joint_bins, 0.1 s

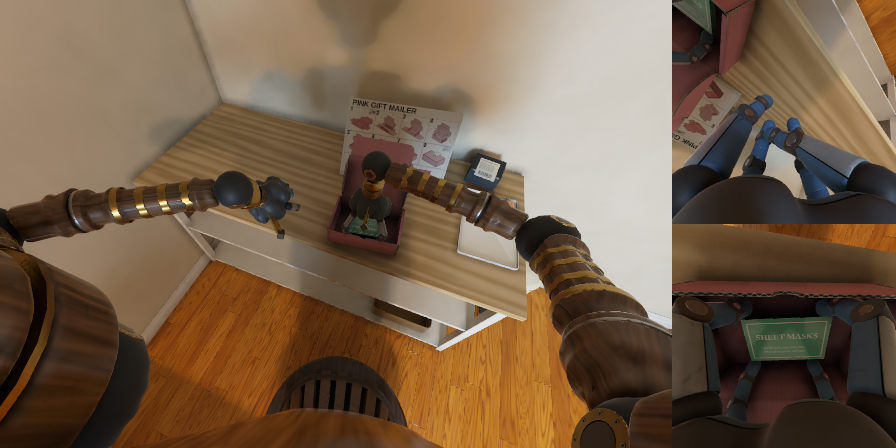R joints 28 62 -92 94 61 -90 28, 649 -22 836, 0 0 -100, 78 62 0, 122, tips 0 -71 178, 71 0 179, 0 71 179, -71 0 179. L joints 72 77 -111 134 37 -64 60, 616 248 947, 55 -14 -83, -80 19 -56, 0, tips 0 -28 160, 32 -5 189, -1 -36 190, -25 -4 188. Torso joints 375. Base. Head 8 55. Camera 108 12 1609, 57 8 -82, 14 -99 0

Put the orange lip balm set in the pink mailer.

128 134 130 133 134 124 131 159 128 128 128 128 128 128 128 128 128 128 128 128 128 128 128 128 128 128 128 0 128 128 128 128 128 128 128 128 128 128 128 128 128 128 128 128 128 128
